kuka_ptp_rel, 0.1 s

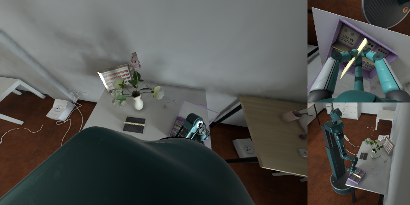R joints 0 1 118 -40 -105 -117, 380 -67 86, 0 1 -100, -21 98 1, 0, tips 0 -10 152, 5 3 151, -5 3 151. Torso joints 679. Base. Head 38 58. Camera 84 43 809, 42 33 -85, 62 -79 0

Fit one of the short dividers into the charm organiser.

PTP_REL {A1 -0.16, A2 -0.71, A3 -0.21, A4 0.05, A5 1.23, A6 1.12}
GRIP(33.0)
